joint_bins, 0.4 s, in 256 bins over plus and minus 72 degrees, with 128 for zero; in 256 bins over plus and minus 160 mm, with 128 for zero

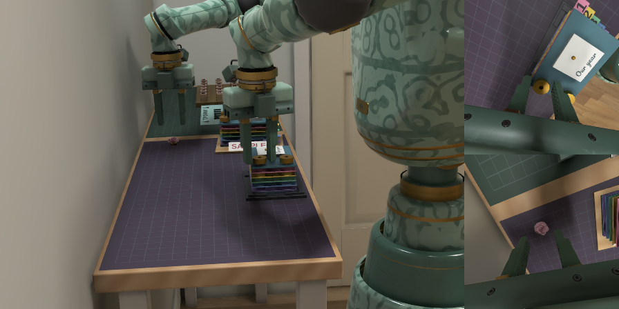R joints 70 44 -74 92 104 -106 4, 507 -251 60, 0 0 -100, -97 26 1, 40. L joints 91 34 -105 119 102 -91 -147, 382 116 74, 0 0 -100, -99 -14 0, 33. Torso joints 319. Base. Camera 589 1147 406, -15 -94 -30, -98 17 -5

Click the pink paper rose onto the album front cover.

128 128 128 128 128 128 128 92 133 126 122 128 128 134 214 76 128 128 128 128
